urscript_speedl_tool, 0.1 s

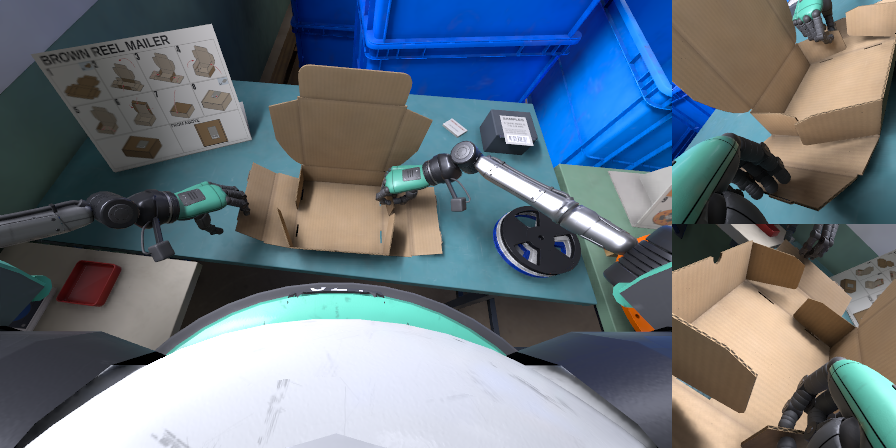R 142 591 351, -15 99 1, -99 -15 7, 0, tips 14 36 106, 20 50 106, 6 45 63, -10 43 56, -22 42 51. L -243 528 270, 11 99 9, -75 14 -65, 57, tips 15 -11 124, 21 -83 125, 4 -83 125, -12 -84 121, -28 -85 109. Base. Head 0 63. Camera 627, 0 90 44, 100 0 0

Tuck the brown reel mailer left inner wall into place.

speedl(in_tool([0.000, 0.000, 0.000, 0.00, 0.00, 0.00]), a=5) # right
rq_move(255) # right
set_thumb([0.000, 0.000, 0.000]) # right
set_index([0.000, 0.000, 0.000]) # right
set_middle([0.000, 0.000, 0.000]) # right
set_ring([0.000, 0.000, 0.000]) # right
set_little([0.000, 0.000, 0.000]) # right
speedl(in_tool([0.042, -0.092, 0.027, -0.01, 0.05, 0.42]), a=5) # left
rq_move(101) # left
set_thumb([0.000, 0.000, 0.000]) # left
set_index([0.000, 0.000, 0.000]) # left
set_middle([0.000, 0.000, 0.000]) # left
set_ring([0.000, 0.000, 0.000]) # left
set_little([0.000, 0.000, 0.000]) # left
set_base([0.000, 0.000, 0.00])
set_head([0.00, 0.00])
